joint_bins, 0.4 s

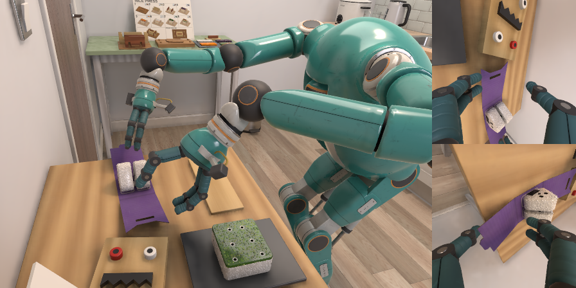R joints 107 12 -39 37 70 -67 -50, 696 145 43, 23 54 -81, -3 83 55, 76, tips 0 -47 145, 12 46 147, -12 46 147. L joints 61 92 -30 111 -123 61 55, 619 411 91, 69 11 -72, 71 11 70, 76, tips 0 47 145, 12 -46 147, -12 -46 147. Torso joints 361. Camera 597 863 448, -14 -86 -49, -99 14 5

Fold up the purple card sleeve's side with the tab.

142 121 122 129 113 127 172 155 128 128 128 128 128 128 128 128 128 128 128 128 128 128 128 128 154 128 128 128 128 128 128 128 128 128 128
